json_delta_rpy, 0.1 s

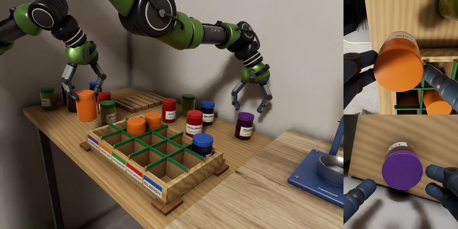R 707 -366 118, 0 0 -100, -43 90 0, 56, tips 0 -37 145, 12 36 146, -12 36 146. L 283 -39 164, 0 1 -100, 99 -10 0, 47, tips 0 31 144, 12 -33 147, -12 -33 146. Base. Camera -22 -689 380, 67 63 -38, 70 -71 5

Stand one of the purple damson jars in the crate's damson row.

{"left": {"position": {"x": 2.3, "y": -18.0, "z": 5.9}, "rotation": {"roll": 0.1, "pitch": 0.1, "yaw": -3.9}, "grip": 0.26}}
